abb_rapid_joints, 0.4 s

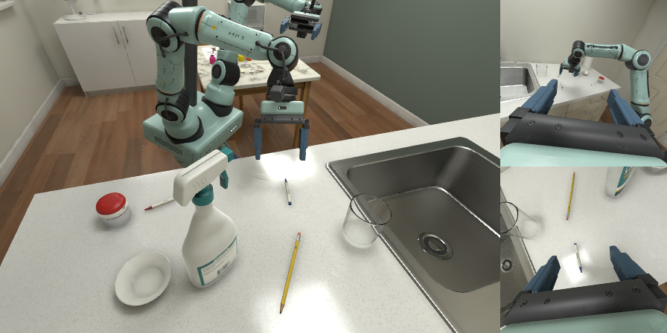R joints -23 10 -17 85 -50 69 -99, 418 -331 115, 25 -47 -85, -90 -44 -3, 94. L joints -19 -12 -20 107 64 80 80, 279 92 282, 14 -99 -7, -99 -14 8, 94. Torso joints 244. Camera 579 -776 487, -36 66 -66, 87 48 1
T_ROB_R: MoveAbsJ [-23.1,9.9,-16.8,85.4,-50.5,68.9,-98.5], vmax, fine, tool0;
T_ROB_R: g_MoveTo 94.0;
T_ROB_L: MoveAbsJ [-18.9,-11.8,-20.4,107.1,64.1,79.7,79.7], vmax, fine, tool0;
T_ROB_L: g_MoveTo 94.0;
Set_torso [244.3];

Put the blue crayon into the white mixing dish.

T_ROB_R: MoveAbsJ [-24.6,10.4,-17.0,85.7,-51.9,68.0,-100.8], vmax, fine, tool0;
